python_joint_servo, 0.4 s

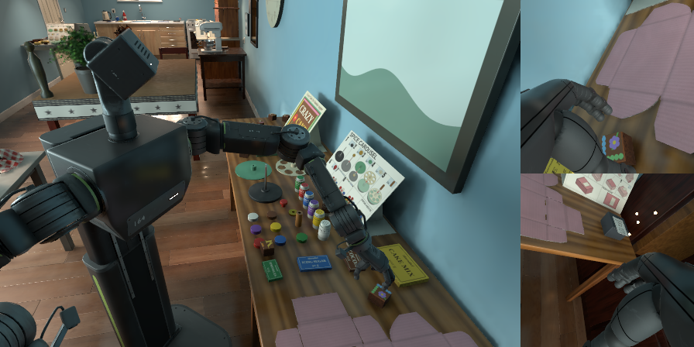R joints 126 104 -114 134 -108 72 -148, 392 -379 289, 0 0 -100, 100 0 0, 81, tips 13 -10 103, 18 89 104, 3 90 105, -11 90 102, -24 88 86. L joints 85 39 -107 78 53 -47 66, 655 228 126, 2 0 -100, -99 -11 -2, 60, tips 12 -3 104, 19 -75 105, 6 -75 105, -8 -34 56, -18 -33 50. Torso joints 774. Base. Camera 645 -398 806, -41 74 -53, 87 50 2
right.servo_j([2.197, 1.821, -1.988, 2.336, -1.881, 1.254, -2.580])
right.gripper.move(0.081)
right.move_thumb(0.013, -0.010, 0.103)
right.move_index(0.018, 0.089, 0.104)
right.move_middle(0.003, 0.090, 0.105)
right.move_ring(-0.011, 0.090, 0.102)
right.move_little(-0.024, 0.088, 0.086)
left.servo_j([1.479, 0.686, -1.860, 1.367, 0.925, -0.822, 1.152])
left.gripper.move(0.060)
left.move_thumb(0.012, -0.003, 0.104)
left.move_index(0.019, -0.075, 0.105)
left.move_middle(0.006, -0.075, 0.105)
left.move_ring(-0.008, -0.034, 0.056)
left.move_little(-0.018, -0.033, 0.050)
torso.move(0.774)
base.move(0.000, 0.000, 0.000)

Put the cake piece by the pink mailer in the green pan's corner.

right.servo_j([2.198, 1.822, -1.987, 2.338, -1.880, 1.255, -2.580])
left.servo_j([1.367, 0.683, -1.917, 1.054, 1.337, -0.246, 0.405])
left.move_thumb(0.013, -0.002, 0.104)
left.move_ring(-0.008, -0.034, 0.055)
left.move_little(-0.018, -0.033, 0.049)
